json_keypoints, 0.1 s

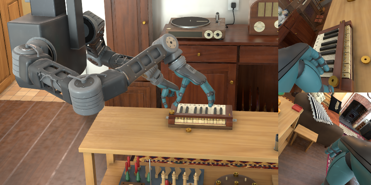R 587 -60 346, 0 0 -100, 100 0 0, 96, tips 15 -12 123, 21 106 124, 4 106 125, -13 107 122. L 359 387 103, 0 1 -100, -73 -68 -1, 34, tips 15 -22 125, 24 -71 125, 7 -71 125, -10 -41 65. Base. Camera 947 -1532 1019, -33 86 -39, 94 35 -4
{"right": {"points": [587.1, -60.4, 465.7, 529.1, -60.3, 345.7, 645.1, -60.3, 345.7], "thumb": [15.0, -12.0, 123.1], "index": [21.1, 105.7, 124.2], "middle": [4.0, 106.3, 125.3], "ring": [-12.5, 106.7, 121.6]}, "left": {"points": [358.6, 386.7, 222.9, 339.5, 369.2, 102.7, 378.8, 405.5, 103.1], "thumb": [15.3, -22.4, 124.5], "index": [23.7, -70.7, 125.3], "middle": [6.6, -71.2, 124.8], "ring": [-9.8, -40.7, 65.4]}, "base": [0.0, 0.0, 0.000]}

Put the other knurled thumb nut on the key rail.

{"right": {"points": [587.1, -60.2, 465.3, 529.1, -60.2, 345.3, 645.1, -60.3, 345.3]}, "left": {"points": [360.9, 385.2, 223.4, 340.8, 367.2, 103.2, 382.1, 404.6, 103.6], "thumb": [16.0, -22.0, 124.4], "index": [23.7, -72.7, 125.3], "middle": [6.6, -72.2, 124.8], "ring": [-9.8, -40.6, 65.2]}, "base": [-0.1, 0.0, 0.000]}
